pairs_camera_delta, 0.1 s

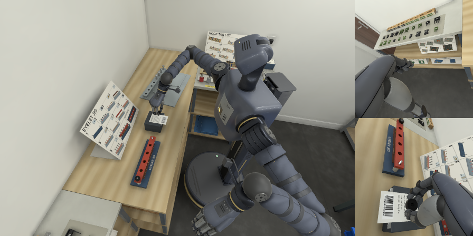R -120 -39 1151, -2 65 76, -60 60 -53, 20, tips 14 28 124, 24 61 126, 6 63 125, -10 43 56, -22 42 51. L 109 334 605, -2 65 76, 91 -31 29, 96, tips 15 12 123, 21 -106 124, 4 -106 125, -13 -107 122, -28 -104 102. Base. Camera 990, 2 -65 -76

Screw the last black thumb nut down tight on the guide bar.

R: position x=-11 y=+38 z=-33 rotation rx=-0.1 ry=-6.2 rz=-6.6 grip=-15 thumb thumb_x=+2 thumb_y=+15 thumb_z=-4 index index_x=-1 index_y=-9 index_z=-3 middle middle_x=+0 middle_y=-6 middle_z=-2 ring ring_x=+0 ring_y=+0 ring_z=+0 little little_x=+1 little_y=-1 little_z=+1 | L: position x=+0 y=+0 z=+0 | base forward=+0 left=+0 turn_left=+0.0
